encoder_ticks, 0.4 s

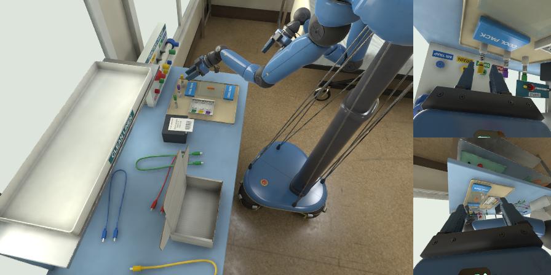R joints -11 -17 140 27 -97 -39, 358 -62 1057, 30 51 -80, -86 51 0, 78. L joints -16 23 62 -50 -63 75, 677 202 927, 57 55 -61, -69 72 0, 36. Torso joints 786. Base. Camera -78 983 1860, 36 -45 -81, -78 -63 1
1928,1855,3646,2353,947,1602,78,1864,2312,2748,1480,1327,2900,36,786,0,0,2048

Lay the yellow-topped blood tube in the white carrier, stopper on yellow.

1929,1855,3646,2354,947,1602,78,1876,2334,2700,1471,1347,2916,36,786,0,0,2048
